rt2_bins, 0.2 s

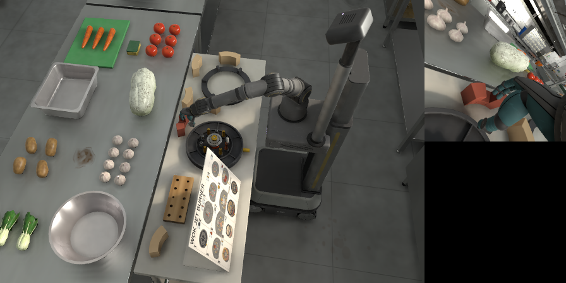R 566 167 93, -3 0 -100, 84 -54 -3, 55, tips 13 5 105, 18 74 105, 4 73 105. Base. Camera 252 1232 1560, 10 -55 -83, -99 -16 -1

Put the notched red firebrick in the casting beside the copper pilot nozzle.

0 146 118 120 128 127 181 80 128 128 128 128 128 128 128 128 128 128 128 128
